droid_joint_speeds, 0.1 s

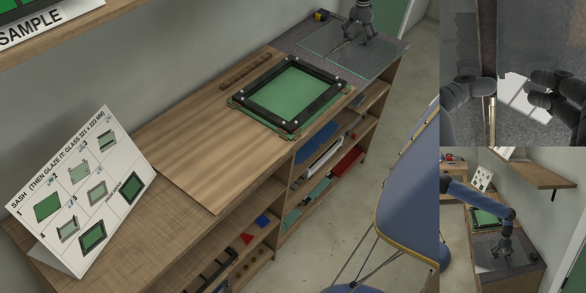R joints 89 74 -120 55 -69 16 -93, 556 -979 8, -10 1 -100, -97 24 10, 40, tips 0 -32 158, 15 30 160, -15 31 160. Torso joints 807. Base. Camera 163 823 1124, 37 -58 -73, -84 -54 0

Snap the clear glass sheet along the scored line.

[0.02, 0.08, 0.02, 0.11, -0.01, -0.06, 0.02, 0.73, 0.000, -0.010, 0.006, 0.000, 0.000, 0.000, 0.000, 0.000, 0.000, 0.000, 0.000, 0.000, 0.00]
